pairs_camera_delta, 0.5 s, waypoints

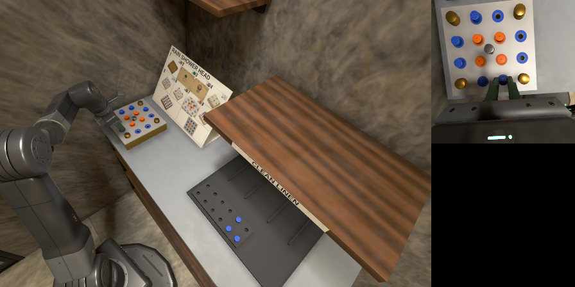R -418 -75 926, 13 43 89, 67 63 -40, 19. Base. Camera 803, 10 -60 -79

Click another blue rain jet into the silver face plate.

position x=-1 y=+8 z=+9 grip=-19 | base forward=+0 left=+0 turn_left=+0.0
